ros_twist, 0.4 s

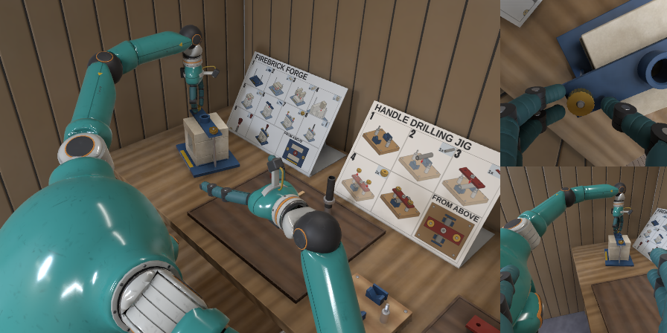R 301 -92 362, 1 99 -14, 100 -2 -1, 126, tips 0 -75 146, 12 74 147, -12 74 147. L 521 574 161, 1 -1 -100, -58 -81 0, 35, tips 0 26 145, 12 -26 147, -12 -26 146. Base. Camera -75 -728 895, 43 70 -57, 85 -53 0

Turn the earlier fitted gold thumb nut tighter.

right_twist: {linear: {x: 0.000, y: 0.000, z: 0.000}, angular: {x: 0.00, y: 0.00, z: 0.00}}
right_gripper: {position: 0.126}
right_thumb: {thumb_x: 0.000, thumb_y: 0.000, thumb_z: 0.000}
right_index: {index_x: 0.000, index_y: 0.000, index_z: 0.000}
right_middle: {middle_x: 0.000, middle_y: 0.000, middle_z: 0.000}
left_twist: {linear: {x: -0.002, y: -0.013, z: 0.053}, angular: {x: 0.01, y: 0.02, z: 0.28}}
left_gripper: {position: 0.035}
left_thumb: {thumb_x: 0.000, thumb_y: 0.000, thumb_z: 0.000}
left_index: {index_x: 0.000, index_y: 0.000, index_z: 0.000}
left_middle: {middle_x: 0.000, middle_y: 0.000, middle_z: 0.000}
cmd_vel: {linear: {x: 0.000, y: 0.000}, angular: {z: 0.000}}
